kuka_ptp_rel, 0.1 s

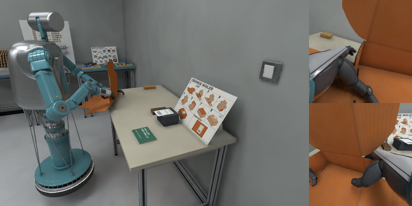R joints 17 37 -45 129 2 -60 93, 427 -78 864, 20 63 -75, 96 -28 2, 48, tips 15 17 124, 21 80 126, 4 80 126. L joints 36 42 -70 85 50 13 64, 501 93 800, 13 -90 -41, -99 -7 -15, 96, tips 18 38 104, 22 -130 107, 4 -130 108. Torso joints 300. Base. Camera 309 -1383 1366, 33 86 -40, 93 -36 1

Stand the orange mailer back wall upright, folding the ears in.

R: GRIP(31.4)
R: SET_middle({middle_x 0.0, middle_y -1.3, middle_z -0.3})
